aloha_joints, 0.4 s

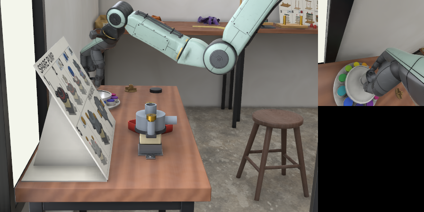R joints 8 24 92 -19 -83 30, 704 -137 88, 1 1 -100, 75 -66 0, 21, tips 19 29 148, 20 84 150, 8 54 75, -13 52 68. Torso joints 647. Base. Camera 331 1424 466, 9 -96 -28, -100 -10 2
[0.141, 0.414, 1.603, -0.325, -1.456, 0.526, 0.18, 0.019, 0.029, 0.148, 0.020, 0.084, 0.150, 0.008, 0.054, 0.075, -0.013, 0.052, 0.068, 0.647, 0.000, 0.000, 0.000]

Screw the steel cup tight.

[0.039, 0.547, 1.377, -0.621, -1.701, 1.155, 0.05, 0.021, 0.042, 0.146, 0.021, 0.071, 0.147, 0.009, 0.054, 0.076, -0.013, 0.052, 0.068, 0.647, 0.000, 0.000, 0.000]
